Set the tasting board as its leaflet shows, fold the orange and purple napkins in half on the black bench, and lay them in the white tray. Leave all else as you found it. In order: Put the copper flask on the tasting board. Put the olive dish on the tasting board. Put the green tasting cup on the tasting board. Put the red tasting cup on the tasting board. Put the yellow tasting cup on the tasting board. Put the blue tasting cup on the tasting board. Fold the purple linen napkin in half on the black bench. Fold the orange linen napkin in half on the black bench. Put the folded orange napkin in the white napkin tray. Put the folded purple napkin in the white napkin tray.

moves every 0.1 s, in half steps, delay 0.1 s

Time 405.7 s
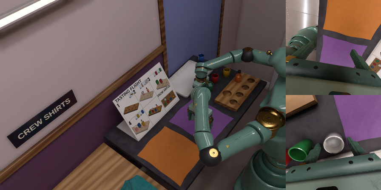C544 R553811564500600500426500433081e624746576 L536771469500600500425500566110e536738400

R500500500
R502496499
R505478497500500500493
R512456492498500501504
R538446478498496501500
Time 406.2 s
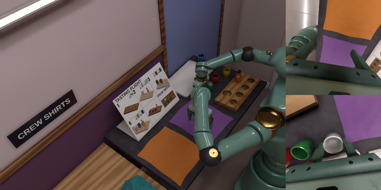C544 R554808564500600500426500433055e625745576 L535771469500600500425500566110e536738400

R565448465500494500500
R585456462500494500500
R596466464499494498500e559486550
R603478479499492498500
R605488497499492498500
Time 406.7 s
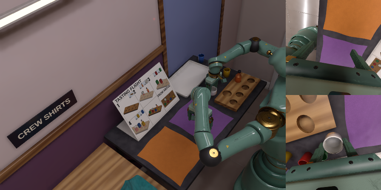C544 R574797555499600500430499429055e637738588 L536771469500600500425500566110e536738400

R603498512501492497500
R596508519501494497500
R566524517
R531534508
R511524502499498498500
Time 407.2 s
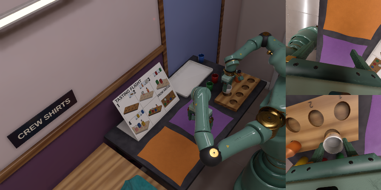C544 R596800559499600500433500426055e655738599 L536771469500600500425500566110e536738400

R504508500
hold
hold
R500508500
R499514498
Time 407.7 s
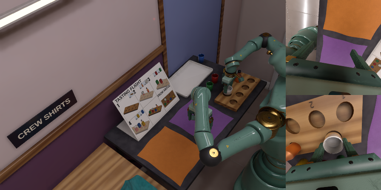C544 R596802559500600500434500425055e656740600 L536771469500600500425500566110e536738400

R499516498
R500516500
R500516500
R500516500
R500516500
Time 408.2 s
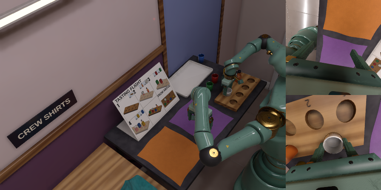C544 R596806559500600500434500425055e656742599 L536771469500600500425500566110e536738400

R502516499
hold
R502508499
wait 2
R502508499500500500519
hold
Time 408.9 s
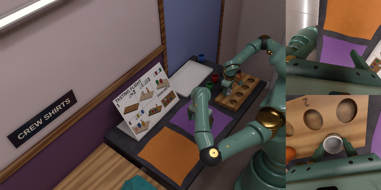C544 R596808559500600500434500425055e655743599 L536771469500600500425500566110e536738400

hold
hold
R500490500
R500472500
R488452510
